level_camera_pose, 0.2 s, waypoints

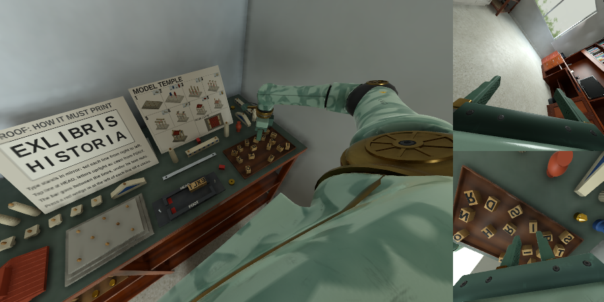R 155 515 512, 1 100 -1, 23 1 97, 32. L -239 754 -382, 29 25 -92, -66 -65 -38, 110. Base. Head -38 51. Camera 1380, 0 78 63, 100 0 0
R539629378501600499523501597032 L440688155529525408434435462110 B500500500 E500500

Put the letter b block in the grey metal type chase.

R547629385501600499528501596032
